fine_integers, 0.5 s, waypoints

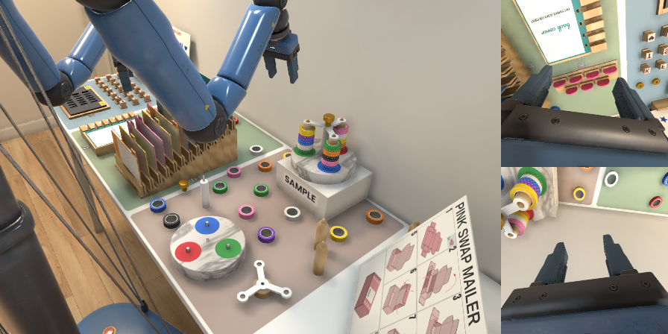R 594 -226 1175, 37 -1 -93, 0 100 -1, 56. L 512 330 1049, 9 3 -100, 70 71 8, 94. Base. Camera -277 -698 1573, 68 45 -58, 56 -83 1
59411,-22562,117506,-19,27602,-80,5610,51245,33013,104922,11736,28386,882,9400,0,0,0

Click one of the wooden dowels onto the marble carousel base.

59335,-22383,117587,-19,27695,-105,5610,51204,33219,104851,11733,28405,771,9400,1277,-3226,340
